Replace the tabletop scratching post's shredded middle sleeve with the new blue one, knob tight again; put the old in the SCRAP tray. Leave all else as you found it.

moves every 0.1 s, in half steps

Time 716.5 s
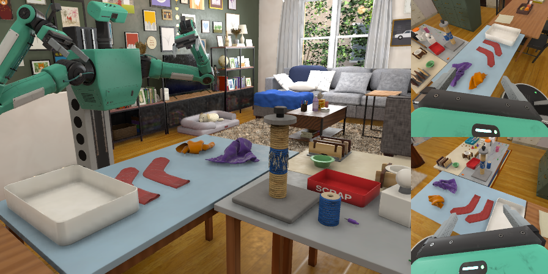C515 R392505531574563477483485403110e299546531 L477504650498559419405524520110e501539754

R499498501 L499498501
B503500498
B510498492
B519496484
B529495476
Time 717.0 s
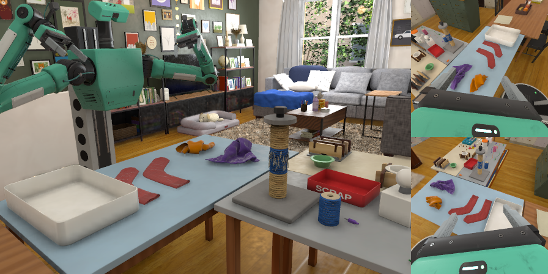C515 R391505527574563475480484403110e298546530 L481504643495559419406524524110e506539748

L501502499 B538493469
B546491462
B552489457
B557488452
B561487449
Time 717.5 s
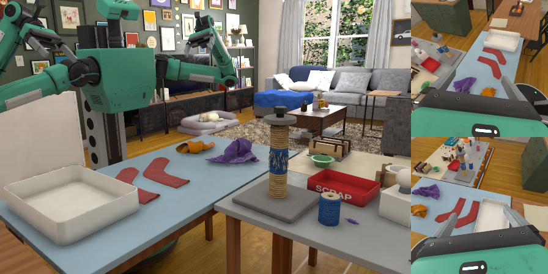C515 R388505505569563463465485408110e296546523 L495504605482559421411524538110e534539708

B563486447
B565486446
R497498503 B565486445
B563486447
B560487450
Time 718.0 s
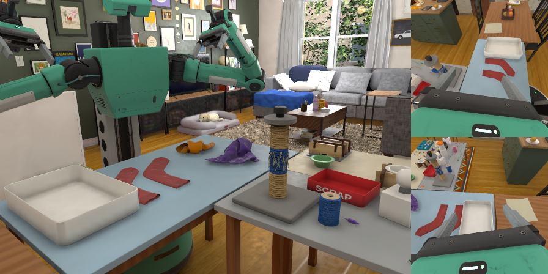C515 R378505478560563450447485417110e292546515 L503504555467559426420524555110e562539648

B556489453
B550490458
B542491464
B534493471
B525495479
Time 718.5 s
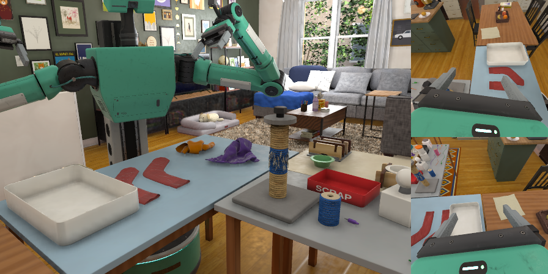C515 R367505462553563443436485425110e288546509 L502504521457559432429524566110e575539601

B516497487
hold
hold
hold
hold
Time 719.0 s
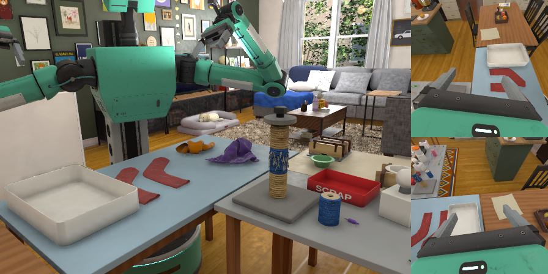C515 R366505461552563442435484426110e287546509 L501504518456559432430524567110e576539594

hold
hold
hold
hold
R500498503
Re509510487
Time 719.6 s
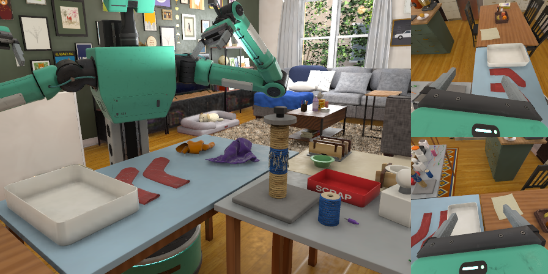C515 R367505461552563442435485426110e287546509 L502504517456559432430524567110e576539594

Re517514478
Re520516475
Re520514478
Re521514476
Re523514475
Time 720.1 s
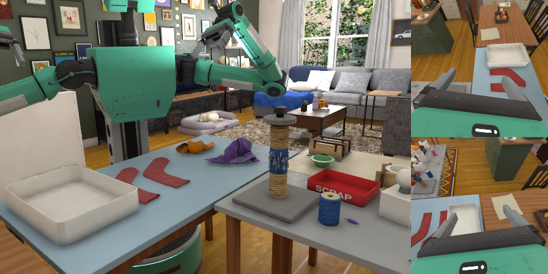C515 R366505461552563442435485426110e292550502 L502504517456559432430524567110e576539594

Re524518473
Re528516471
Re529516470
Re532516470
Re536516468
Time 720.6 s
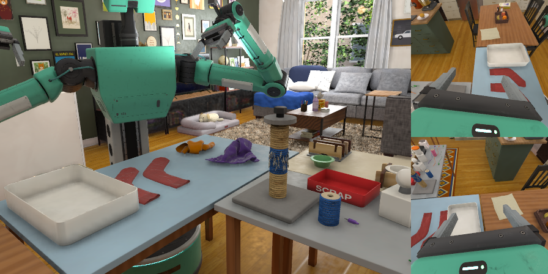C515 R367505461552563442435485426110e300555494 L502504517456559432430524567110e576539594

R501498501500500500474e536514468 L501500501500500500460
R511502502e516506485 L508504497504500498460
R526506504499498499500e489496509 L519508488507500495460
R549514509500494497500e466486529 L538516472514500491469
R573522511501490496500e461478532 L556526459522500487500
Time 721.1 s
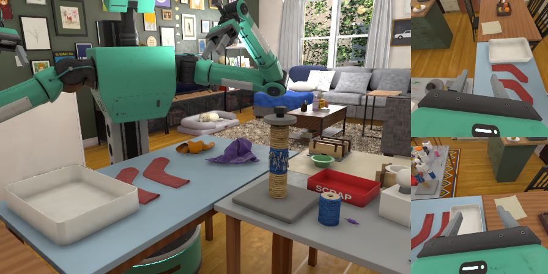C515 R374508461554562443437486424084e301555493 L508507512459567438431522569056e576538592

R593530510500488494500e477476517 L571534448527500484500
R603534511501486493500e486474504 L579538442530498481500
R607534512501486493500e494468492 L583538437531498480500
R606532514500486492500e499456486 L580536440530500481500e491456468
R598528513500488492500e494446486 L575534446527500481500e493448475
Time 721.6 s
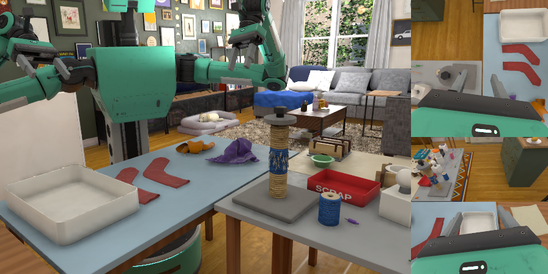C515 R402517463563559451445489417084e297546494 L529518495472587460434513574056e574531583

R586524512501488493500e499448483 L567528455523498483500e496444478
R579524511500488494500e519470469 L561524458522498485500e493440478
R587526511501488493500e564522440 L571528451526498483500e487428470
R600530511500488492500e602562422 L577532443530498481500e479420457
R608532511500486492500e616570427 L577530443527500481500e470432446
